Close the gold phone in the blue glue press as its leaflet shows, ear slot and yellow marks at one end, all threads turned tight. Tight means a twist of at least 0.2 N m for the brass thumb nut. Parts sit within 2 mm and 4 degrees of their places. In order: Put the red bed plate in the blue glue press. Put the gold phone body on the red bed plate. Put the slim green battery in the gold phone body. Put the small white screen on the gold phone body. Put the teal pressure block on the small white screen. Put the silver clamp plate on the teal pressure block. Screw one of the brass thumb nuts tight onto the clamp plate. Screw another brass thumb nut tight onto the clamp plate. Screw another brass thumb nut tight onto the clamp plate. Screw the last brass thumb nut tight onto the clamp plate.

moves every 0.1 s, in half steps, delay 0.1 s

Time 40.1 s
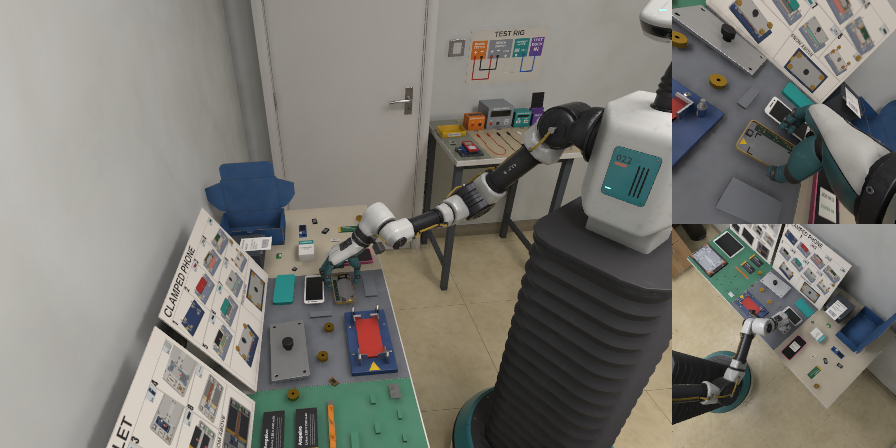C533 R492701485497600499401497487063t515508625i524585625m506586625r490540566l479539560e592657519

R502516499
R502510499
hold
hold
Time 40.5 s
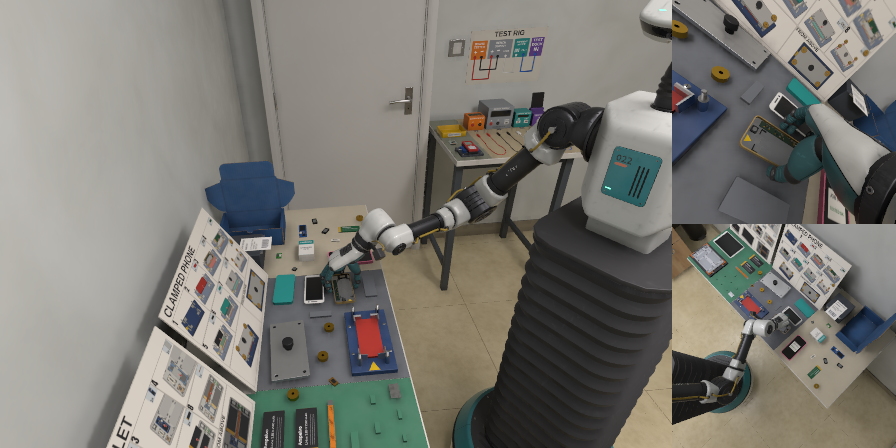C533 R492705485497600500401497487063t515508625i524585625m506586625r490540566l479539560e593658518

hold
Rt500504500i500495500m500495500
hold
Rt500504500i500495500m500495500
Rt500499500i500499500m500500501
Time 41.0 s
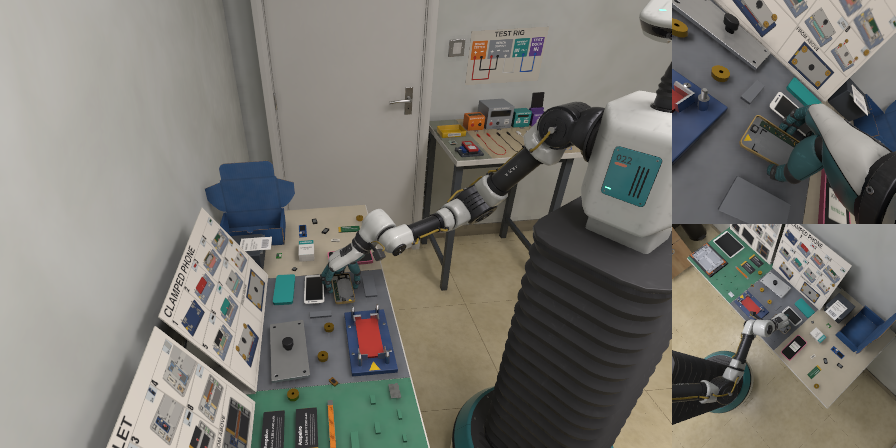C533 R492705485497600500401497487057t515510625i524582625m506582625r490540566l479539560e593658518

Rt500504500i500498500m500499500r500500499l500500499
Rt500509499i500496499m500497499r500500497l500500497
Rt501512499i499495500m500495499l501500497
Rr500500497
Rt501512499i499493500m500493499r500500497l501501498
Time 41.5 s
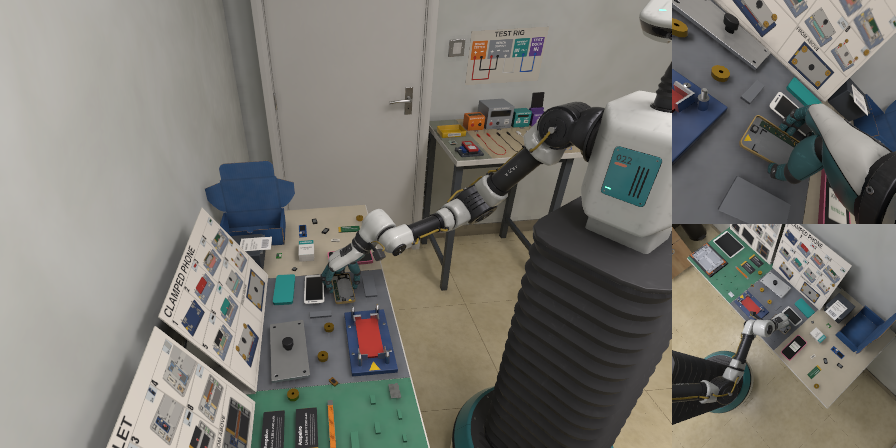C533 R492705485497600500401497487054t515512624i523581626m506581625r490540563l479539557e593658518

Ri500492499l501500498
Rr500500497l500500498
Ri500493499l500500498
R502484499r500501497l500500498
R502458499
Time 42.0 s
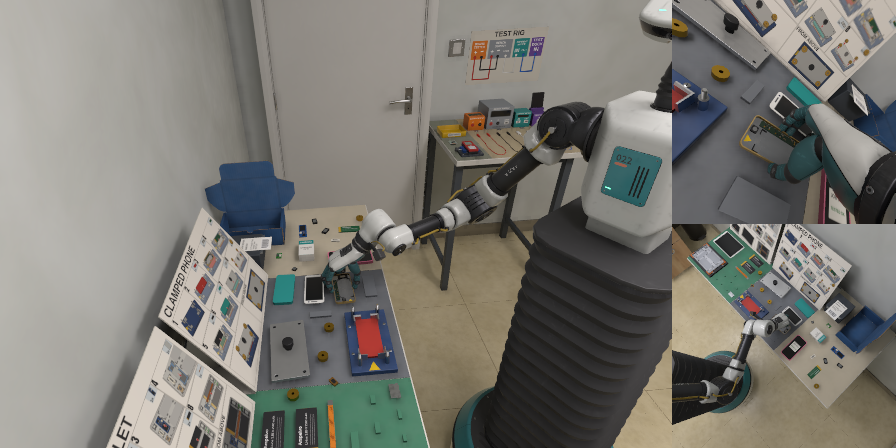C533 R492705485497600500401497487054t515512624i524580625m506580625r490540560l479540554e593658518

R504432492r500501498l500501498
R509416477
R517426452
R528448421502502499500r499501499l500501499
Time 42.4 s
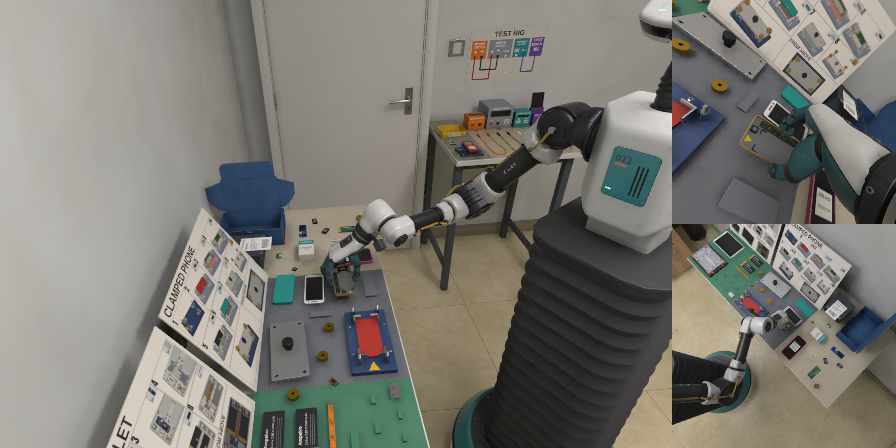C533 R493693482497600500401497487054t515512624i524580625m506580625r490541557l478541552e591656520

R535476399500502497500
R538492387500502497500
R538500387500502497500
R539502385
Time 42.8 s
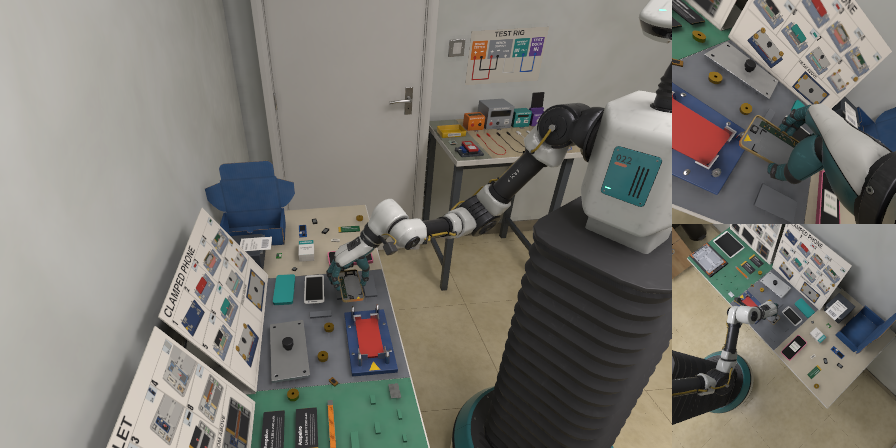C533 R499688466498600500401498488054t515512624i524580625m506580625r490542556l478542551e593663504

R537500392502502499500
R536500397
R530508412500502500500
R523520434
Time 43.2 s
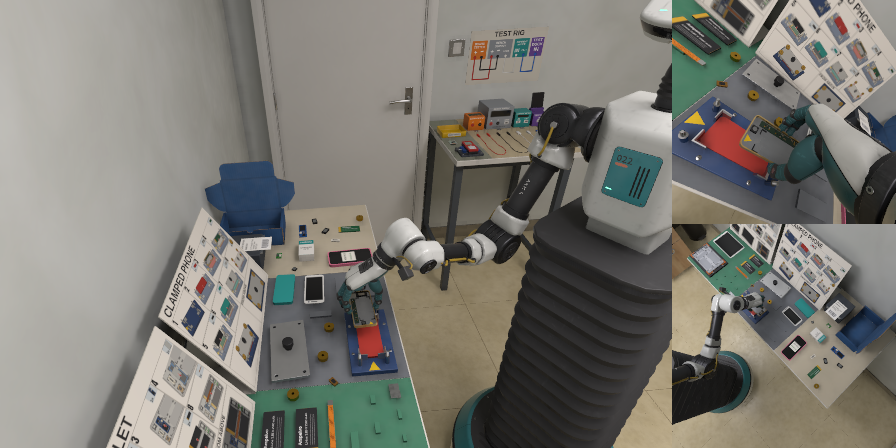C533 R507689442499600500401499490054t515512624i524580625m506580625r490542556l478542551e601667474

R516528463500502500500
R509524482
R505516496
hold
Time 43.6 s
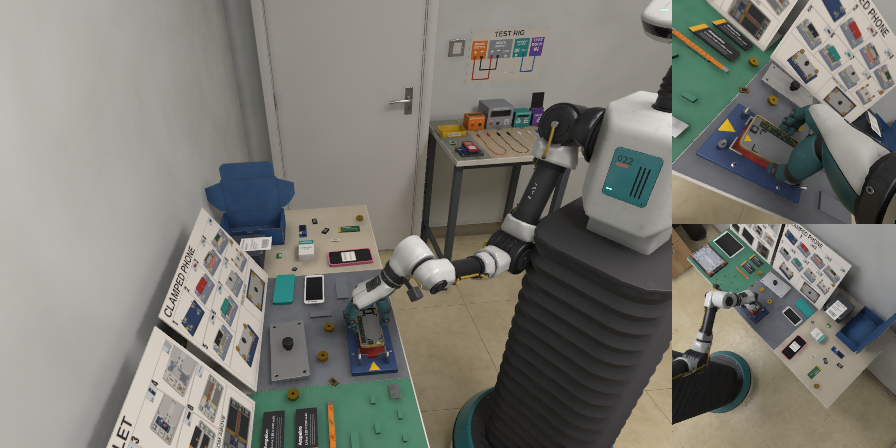C533 R509694435499600500400499491054t515512624i524580625m506580625r490542556l478542551e603667470

R503500500
hold
hold
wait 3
R503508500498500501500
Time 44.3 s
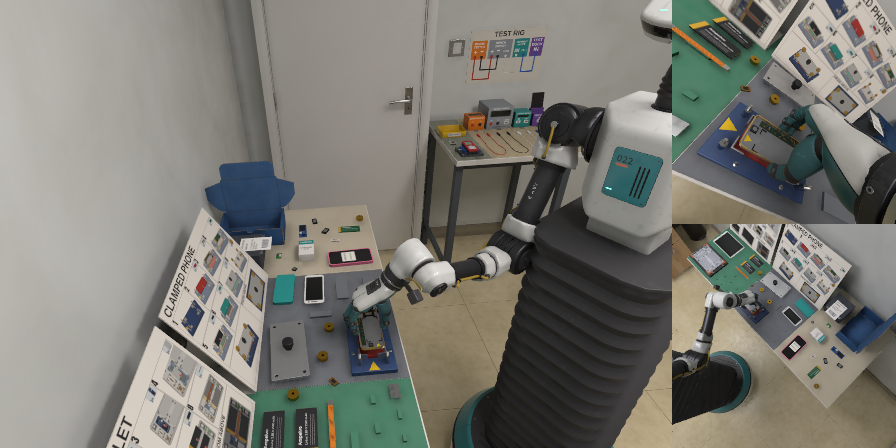C533 R509695435499600500400499491054t515512624i524580625m506580625r490542556l478542551e604667470

R504518502497500503500
R504526502
R503522500
R502516499
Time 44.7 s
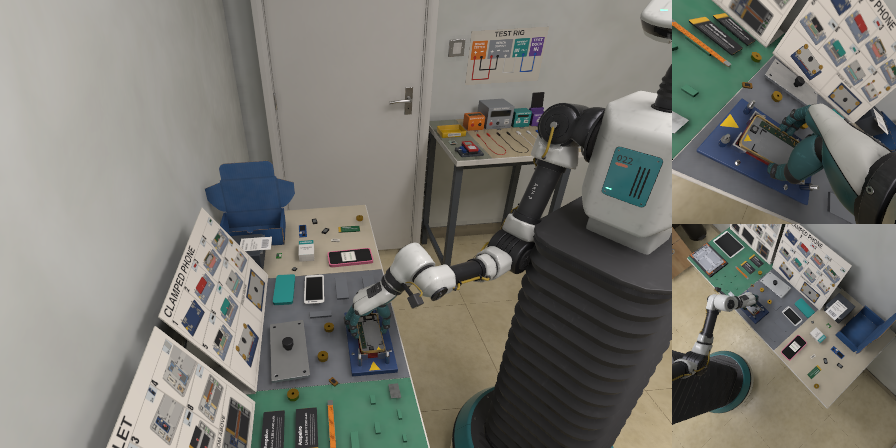C533 R509699435498600499400498491054t515512624i524580625m506580625r490542556l478542551e605667472

R502512499
hold
hold
hold
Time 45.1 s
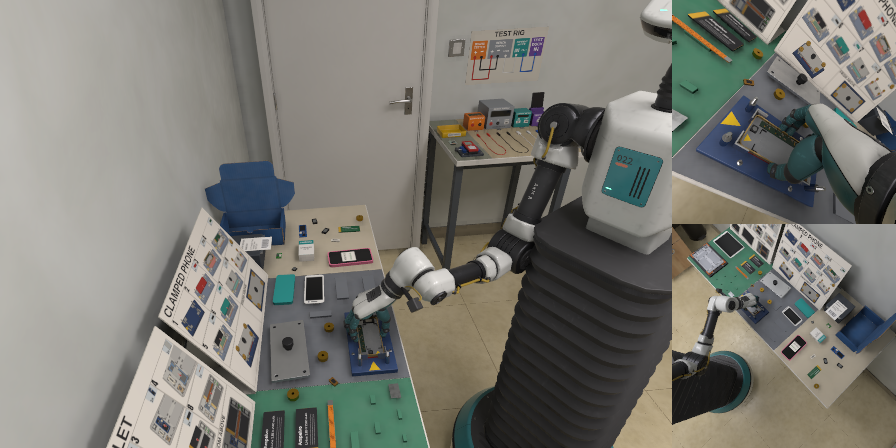C533 R509702435498600499400498491054t516512624i524580625m506580625r490542556l478542551e605668472

Rt500506500i499497500m500497500
Rt500499500i500499500m500499500
Rt500498500i500502500m500502500
R503498500t500496500i500504500m500504500
Rt500496500i500505500m500505500
Rt500498500r500500501l500499501
Rr500500502l500500503
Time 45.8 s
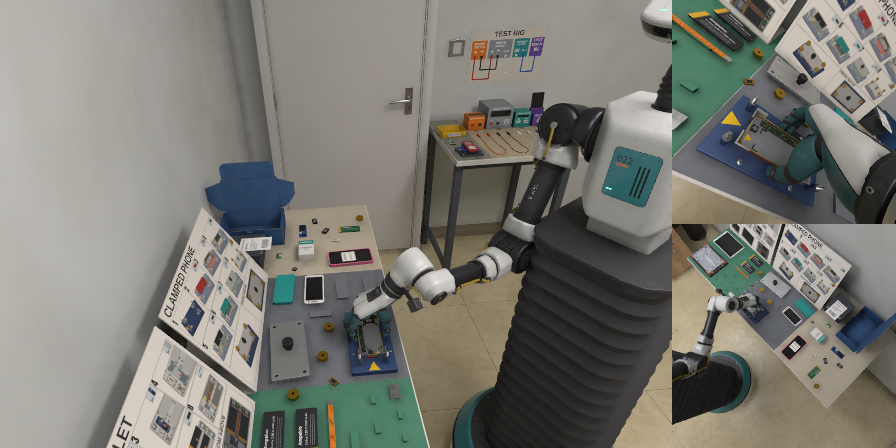C533 R509702435498600499400498491064t516507625i524585625m506585625r490542556l478541551e605668472

Rr500499506l500499503
R502486499r500499504l501498506
R502468499t499501500
R502452499502500499500r500500502l500500503
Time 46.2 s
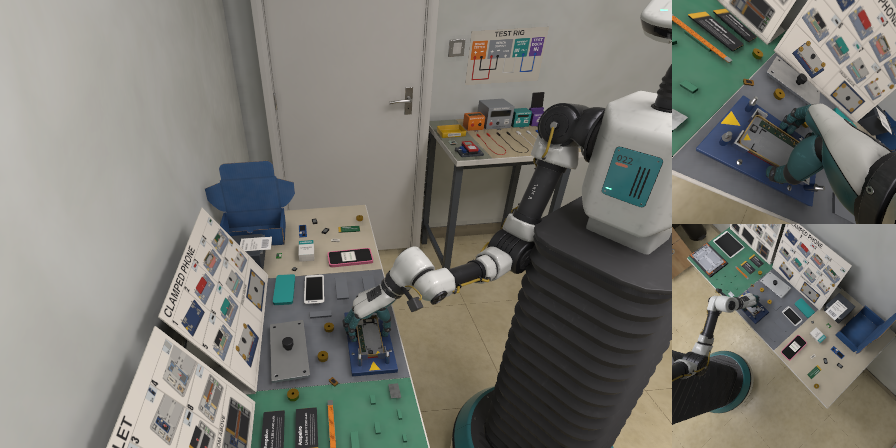C533 R509701435498600499400498491064t516507625i524586625m506586625r490541561l478539557e605668472

R502448499502500496500l500500502
R502454499r500500502
R502466499r500500502l501500501
R502478499r500500502
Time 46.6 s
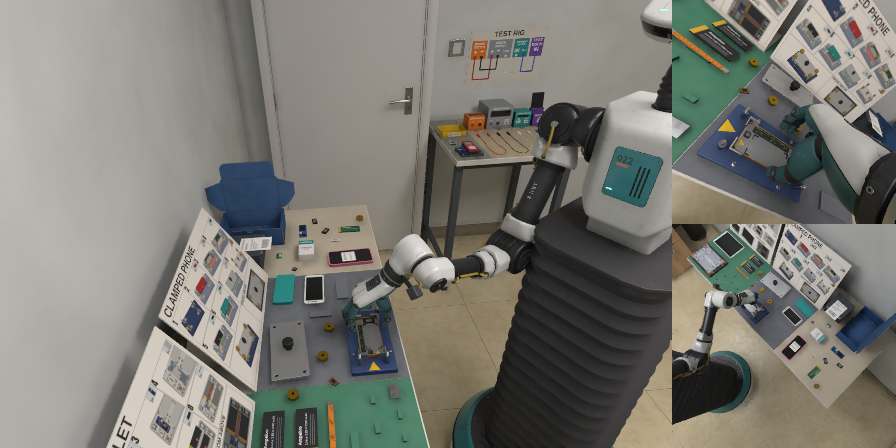C533 R509692435500600499400500491064t515507625i524586625m506586625r490541564l478539559e603667470

hold
Rr500499501
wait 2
R503484500
R503474500
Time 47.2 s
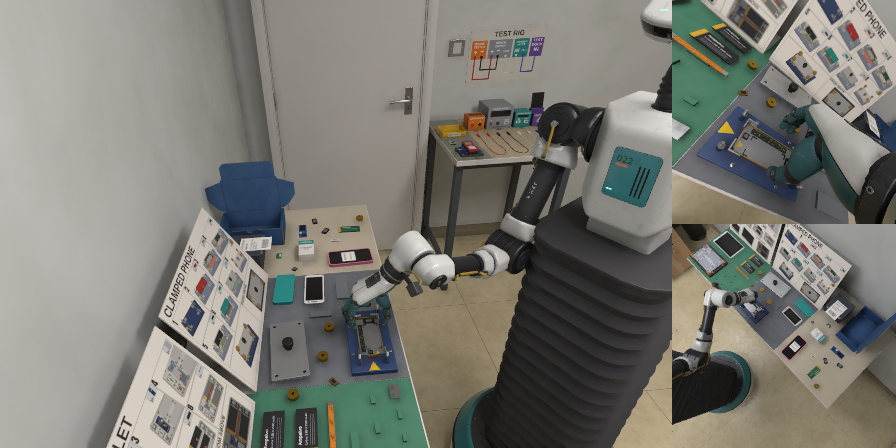C533 R509691435500600500400500491064t515507625i524586625m506586625r490540566l479539559e602666470

R502470499
R502480499
R503488500
hold
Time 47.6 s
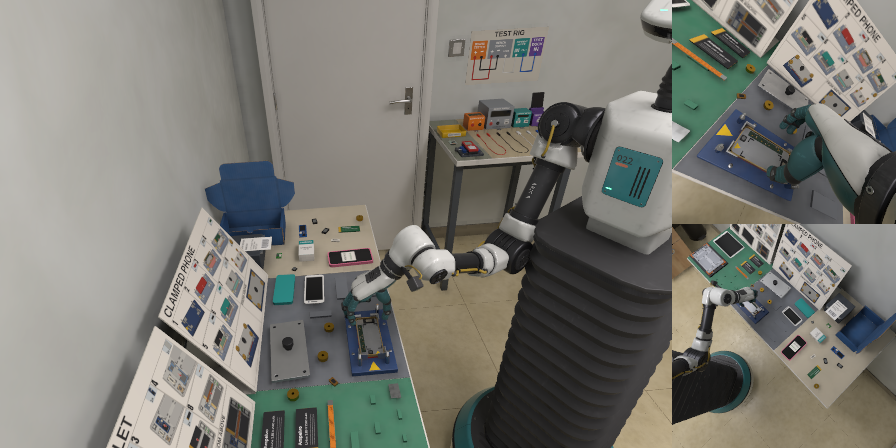C533 R509687435500600499400500491064t515507625i524586625m506586625r490540566l479539559e601666469

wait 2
Rt500499500i499501500
Rt500495501i498506501m499488496
Rt500488500i495513500m498470482
Rt500484499i493516499m499464464
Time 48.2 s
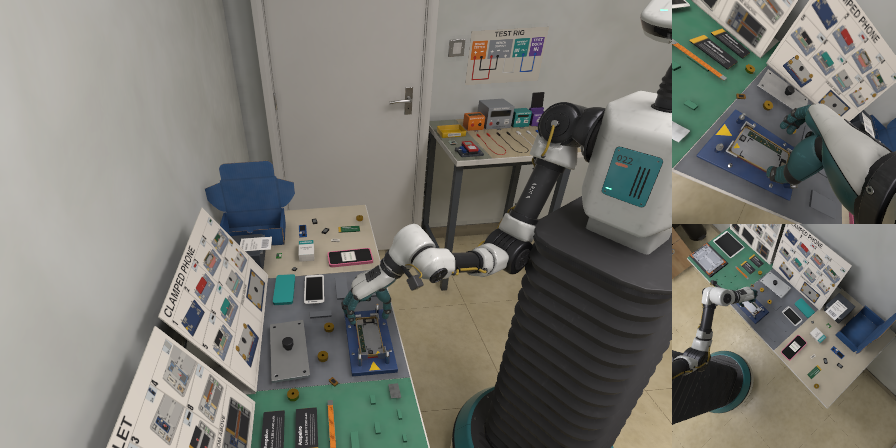C533 R509686435500600500400500491065t515506625i523588626m506582624r490540566l479539559e601666469

Rt501487498i494512498m501474461
Rm501489474
Rt500497499
Rm500499494
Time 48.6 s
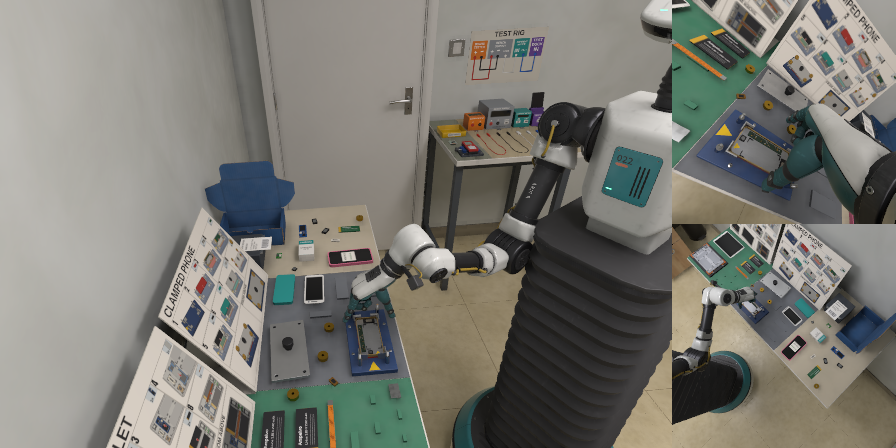C533 R509686435500600500400500491071t515489623i516605624m506544580r490540566l479539559e601666469

Rm500500495
hold
hold
hold
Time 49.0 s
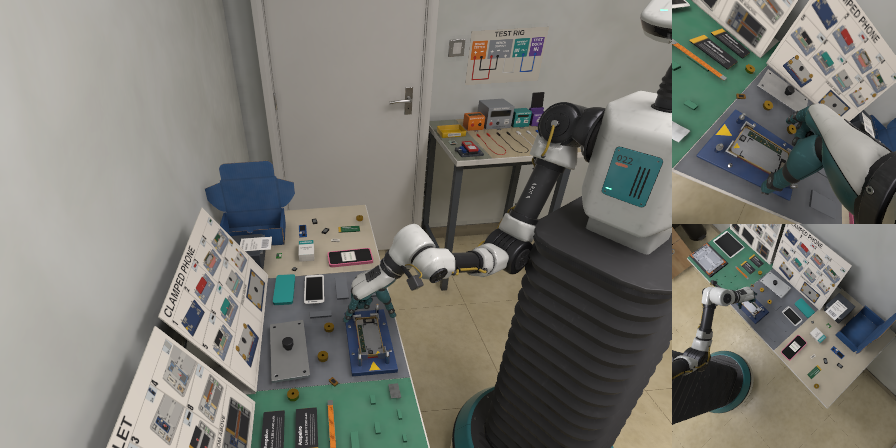C533 R509686435500600500400500491071t515488623i516604624m506544574r490540566l479539559e601666469

hold
R502482509500504500500t500511501i500495501
R501472526500510500500t500516500i499488501
R497478558500522500500t500515497i500489500
R497498586502532499500t500511492i500493498
R495508606502538499500t501512485i500491488
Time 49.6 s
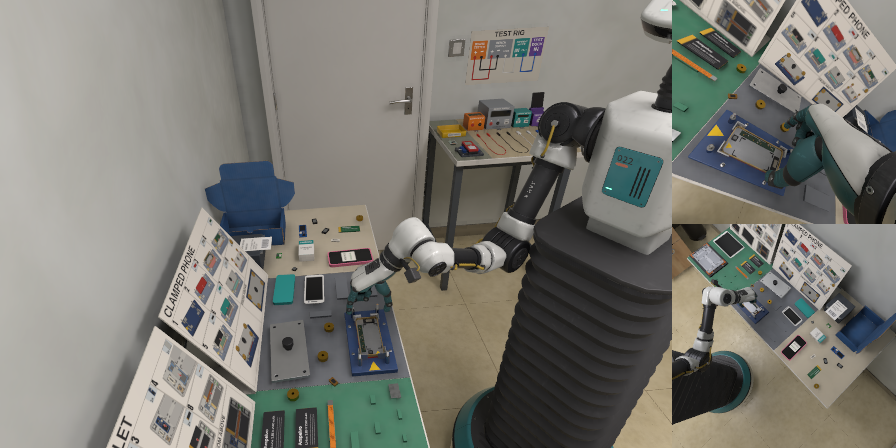C533 R508683440500600499400500498050t515503623i515592626m506544574r490540566l479539559e600666472

R495508612501540502500t501511486i501488482
R493508613501540502500t500505492i501490486
R495508615500540500500t499502497i499502502
R495508612500540500500t500505498i500498501m500500498r500501498l500500499
